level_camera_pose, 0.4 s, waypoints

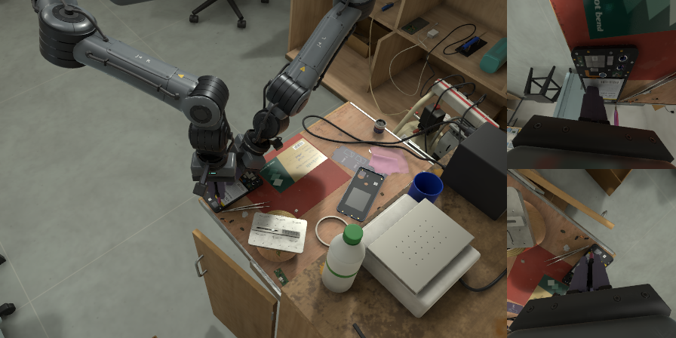R -96 864 577, 1 100 -1, -100 1 4, 11. L -75 922 652, -52 83 -21, 37 0 -93, 0. Camera 1696, -1 80 60, 100 1 0
R476716394501600499400501504011 L481730413448583479537500407000

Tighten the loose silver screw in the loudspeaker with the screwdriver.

R475718395500600499435501576000 L481731413448583479537500407003
